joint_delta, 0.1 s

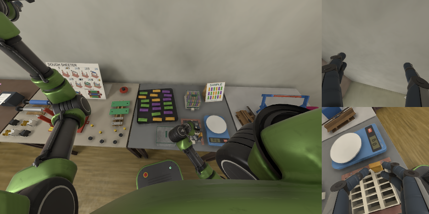R joints -22 -29 132 -63 -94 -151, 273 -325 75, -22 -64 -74, -85 50 -17, 27, tips 0 -24 146, 12 23 147, -12 18 146. L joints 11 63 114 -4 -110 -7, 714 346 728, 94 17 28, 26 16 -95, 126, tips 0 75 145, 12 -74 147, -12 -74 147. Torso joints 589. Base. Head -14 57. Camera 101 -16 781, 53 -13 -84, -24 -97 0

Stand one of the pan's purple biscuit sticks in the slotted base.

R500500500500500500503t500500500i500501500m500504500 B500500500 E501500
